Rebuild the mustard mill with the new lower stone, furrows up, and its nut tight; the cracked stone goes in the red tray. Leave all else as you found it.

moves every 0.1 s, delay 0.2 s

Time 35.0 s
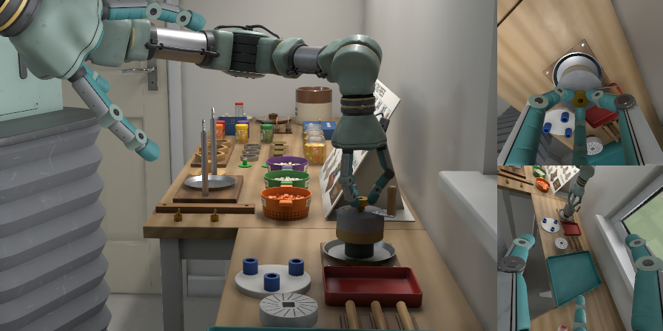C513 R472523429561552560573492432142t500418647i571541647m429541647e394545374 L548586546505600497600495505021t500519646i516491646m484491647e496527600

L499498499496422502500
L499498499496422502500
L499498500496422502500
L499498500496422502500
L499498500496422502500
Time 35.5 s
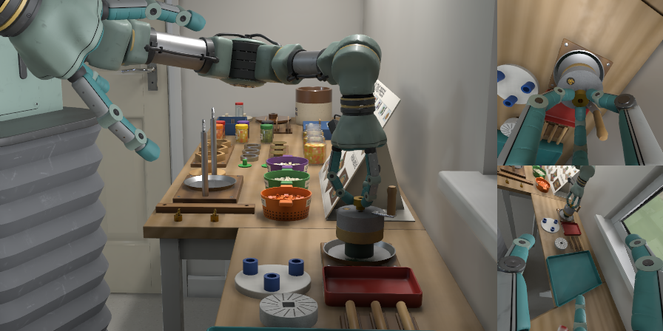C513 R472522429561552560573492432142t500418647i571541647m429541647e394545374 L548586546505600497546500589021t500519646i516491646m484491647e496532599

L499498500496422502500
L499498500496422502500
L499498500496422502500
L499498500496422502500t500490496i488507494m513508493
L499498500496434502500t500491496i489506495m511507494
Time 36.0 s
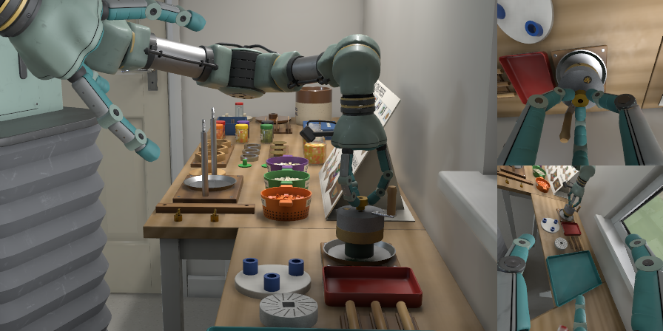C513 R472523429561552560573492432142t500418647i571541647m429541647e394545374 L548586546505600497447505585021t500519646i516491646m483491647e495537597

L499498500497456501500t500490496i488507494m513508493
Lt500491496i489506495m511507494
L499498500500492500500i490506495m511507495
hold
hold
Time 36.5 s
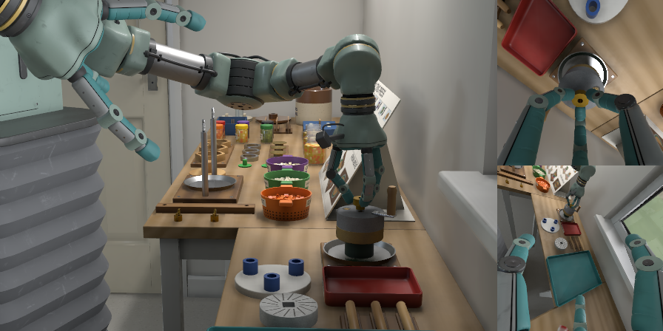C513 R472523429561552560573492432142t500418647i571541647m429541647e394545374 L548586546505600496405506532021t500519646i516491646m484491647e495541596

L498498500499502498500t500494497i492504496m508505496
L498498500498507496500t500498499i497501499m503502499
L498497501499526495500t500501500i501500500m499500500
L498497501501547495500t500502500i502499500m498499500
L498498501504564495500t500503500i503499500m498498500
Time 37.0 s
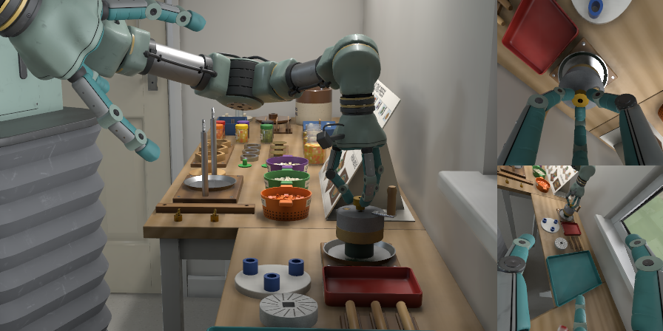C513 R472523429561552560573492432142t500418647i571541647m429541647e394545374 L548586546506600496405507532022t500519646i516491647m483491647e494541596

L499498500506572495500t500504500i504498500m497497500
L499499500506574495500
L499498500507575495500
L498499500507575496500
L498498500507576496500m499500499
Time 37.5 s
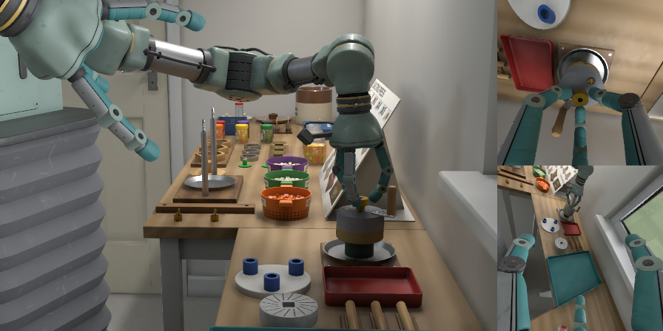C513 R472523429561552560573492432142t500418647i571541647m429541647e394545374 L548585546509599494463509592032t500524646i521488647m479488647e494535600

L498499500507576496500
L499498500506576496500
L499499500506575495500
L499498500506575495500
L498499500507575495500
